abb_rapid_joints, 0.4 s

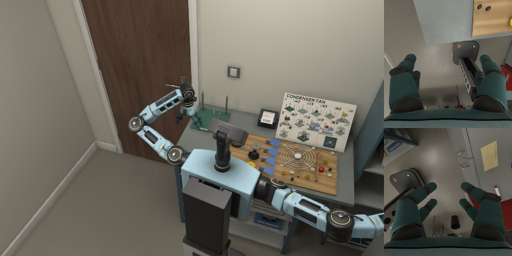R joints 61 118 -64 60 -78 96 -127, 139 -751 228, 0 0 -100, -30 -95 0, 43, tips 19 -28 132, 19 31 132, -19 32 132, -19 -31 132. L joints 122 79 -87 121 -65 115 -43, 340 316 314, 0 -1 -100, 0 -100 1, 112, tips 19 66 131, 19 -66 131, -19 -66 131, -19 66 131. Torso joints 732. Base. Camera -750 -305 1457, 64 35 -69, 46 -89 -4
T_ROB_R: MoveAbsJ [60.9,117.7,-64.4,59.9,-78.2,95.9,-126.6], vmax, fine, tool0;
T_ROB_R: g_MoveTo 43.3;
T_ROB_R: Set_thumb [18.6,-28.0,131.5];
T_ROB_R: Set_index [18.6,31.5,131.6];
T_ROB_R: Set_middle [-18.6,31.5,131.6];
T_ROB_R: Set_ring [-18.6,-31.2,131.6];
T_ROB_L: MoveAbsJ [121.6,79.2,-86.9,120.8,-65.5,114.8,-42.5], vmax, fine, tool0;
T_ROB_L: g_MoveTo 111.7;
T_ROB_L: Set_thumb [18.6,66.1,131.1];
T_ROB_L: Set_index [18.6,-66.1,131.0];
T_ROB_L: Set_middle [-18.6,-66.1,131.0];
T_ROB_L: Set_ring [-18.6,66.1,131.0];
Set_torso [731.8];
Set_base [0.0,0.0,0.0];

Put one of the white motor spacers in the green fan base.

T_ROB_R: MoveAbsJ [60.9,117.8,-64.5,60.1,-78.2,95.8,-126.5], vmax, fine, tool0;
T_ROB_R: g_MoveTo 26.6;
T_ROB_R: Set_thumb [18.6,-19.3,130.0];
T_ROB_R: Set_index [18.6,18.6,129.6];
T_ROB_R: Set_middle [-18.6,18.6,129.6];
T_ROB_R: Set_ring [-18.6,-17.9,129.6];
T_ROB_L: MoveAbsJ [121.5,79.3,-86.9,120.7,-65.8,115.7,-43.0], vmax, fine, tool0;
